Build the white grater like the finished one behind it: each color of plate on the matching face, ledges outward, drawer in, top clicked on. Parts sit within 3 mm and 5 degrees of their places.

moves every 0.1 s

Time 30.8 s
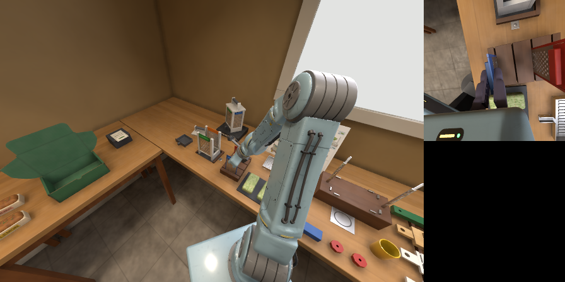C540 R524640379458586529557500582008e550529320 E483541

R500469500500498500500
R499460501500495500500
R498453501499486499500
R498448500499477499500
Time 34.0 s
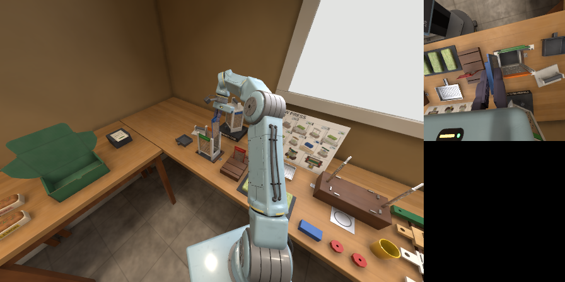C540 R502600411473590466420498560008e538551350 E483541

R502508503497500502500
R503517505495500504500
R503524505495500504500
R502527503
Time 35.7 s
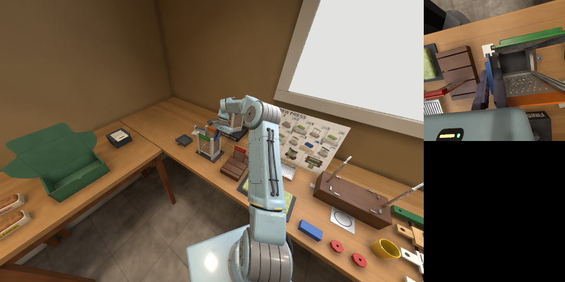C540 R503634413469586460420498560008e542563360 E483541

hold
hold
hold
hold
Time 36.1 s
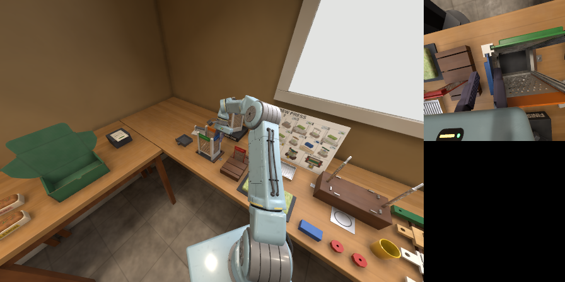C540 R503634413469586460420498560027e543564359 E483541

R500492500500499499500
R500476501501498499500
R502466501505492497500
R505465499511482494500
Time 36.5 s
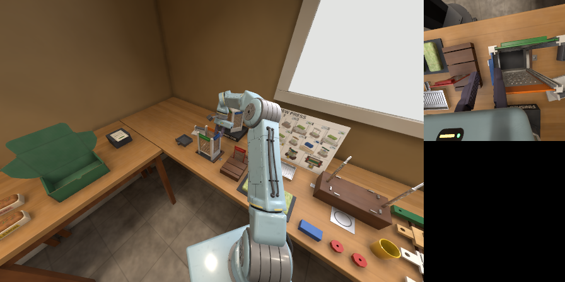C540 R504624413475589463415498552027e541560357 E483541

R510474496515477492500
R518484493517475493500
R522496491517475494500
R522504491518475496500e514473473
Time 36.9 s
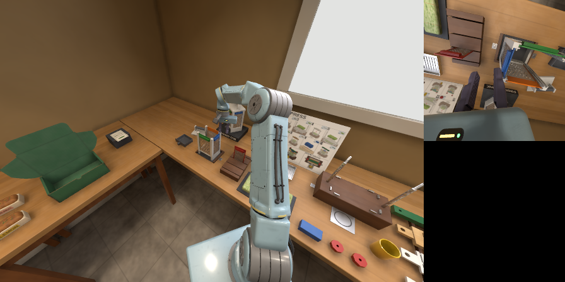C540 R511619410496598482401499516027e540547347 E483541

R519507492518475498500e518476474
R519508493518475500500
R517508492518475501500
R517508492518475503500
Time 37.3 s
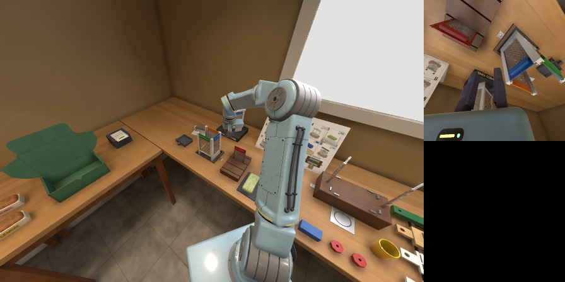C540 R519623406497600509403499477027e548538335 E483541

R517508493518475505500
R516508492517476507500
R516508490516475509500
R517508490516474511500e545505481
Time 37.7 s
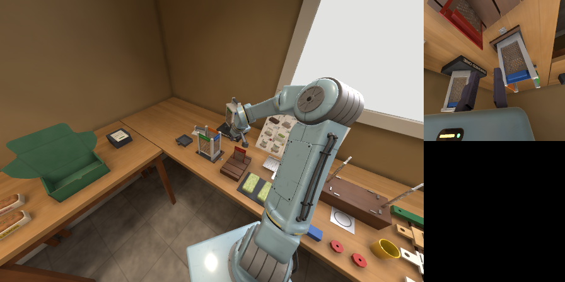C540 R527626402478593529419499442027e562535325 E483541

R518509489514476512500e550512484
R519510487512477513500e559521486
R521510486510481511500e558525486
R521509487506488507500e546522486
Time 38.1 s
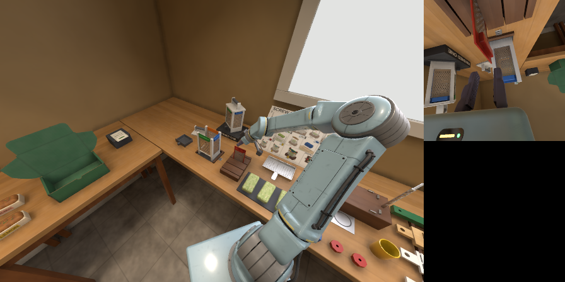C540 R535630396454582534441500420027e585542318 E483541

R516507489503494504500e530516489
R508504495
hold
hold
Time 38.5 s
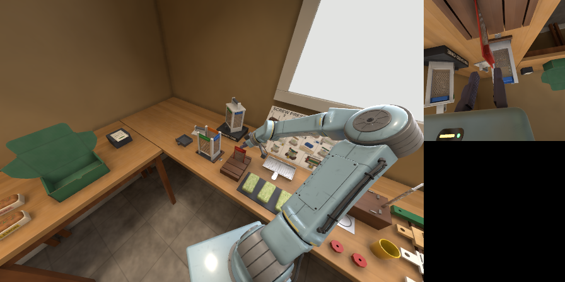C540 R538632394451581534443500418027e593546315 E483541

hold
R497512501
R494523502500501499500
R495523503
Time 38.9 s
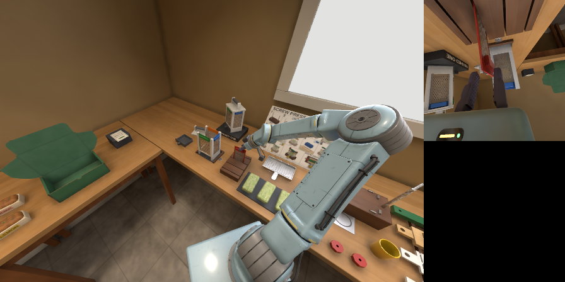C540 R537638395452581534443500418027e592548318 E483541

R497516503
R501510505
R503506507
R502503505
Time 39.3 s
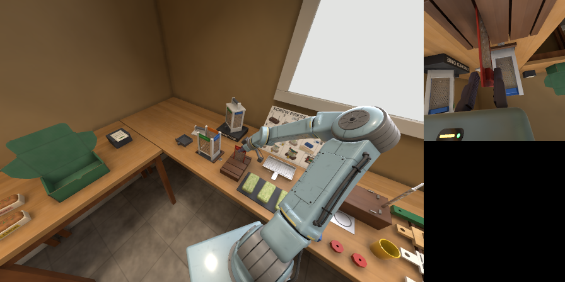C540 R537642397452581534443500418027e592551323 E483541

hold
hold
hold
R500500500500500500473
hold
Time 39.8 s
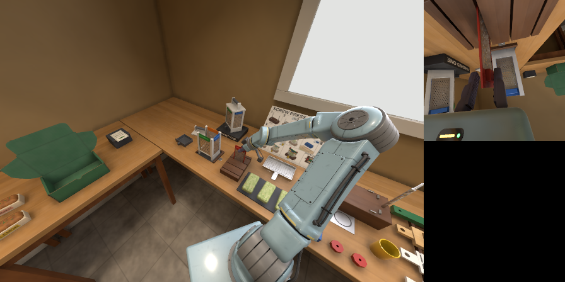C540 R537642398452581534443501418025e592551323 E483541

hold
hold
hold
hold
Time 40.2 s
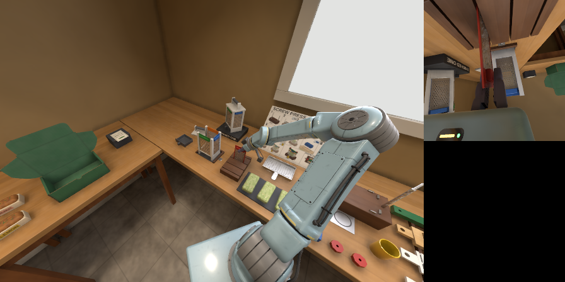C540 R537642398452581534443500418008e592551323 E483541

R500495500
R500486500
R500475500
R500464500500502500500
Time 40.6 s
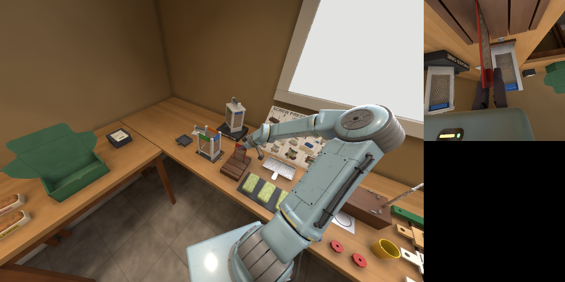C540 R537636397452581534443500418008e591548320 E483541

R500456501500507500500
R499449502500513499500
R498446502499518499500
R497445503499521499500
